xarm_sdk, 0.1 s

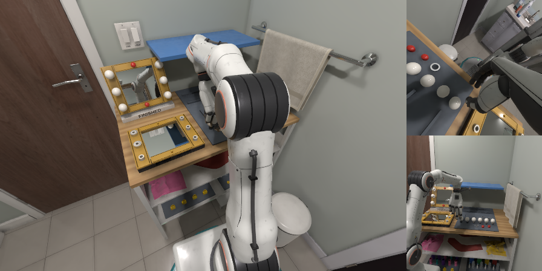R 541 -113 103, 18 6 -98, -95 -26 -19, 40, tips 21 36 176, 34 97 178, 9 97 178, -14 57 94, -30 55 85. Base. Head -20 45. Camera 18 129 584, 67 -24 -71, -34 -94 0
arm.set_servo_cartesian([541.3, -112.9, 103.4, -168.9, 0.5, -74.6])
arm.set_gripper_position(252)
arm.move_thumb(21.1, 35.6, 176.1)
arm.move_index(34.0, 97.4, 177.6)
arm.move_middle(9.2, 97.1, 177.9)
arm.move_ring(-14.0, 57.2, 94.0)
arm.move_little(-30.0, 55.2, 84.7)
base.move(0.0, 0.0, 0.0)
head.move(-19.6, 44.9)

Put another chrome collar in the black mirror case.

arm.set_servo_cartesian([539.2, -134.2, 101.4, -169.6, 1.0, -83.8])
arm.set_gripper_position(251)
arm.move_thumb(21.2, 35.3, 176.2)
arm.move_index(33.9, 97.4, 177.6)
arm.move_ring(-14.1, 57.4, 93.3)
arm.move_little(-29.6, 55.1, 84.8)
base.move(0.1, 0.0, 0.0)
head.move(-19.5, 44.9)
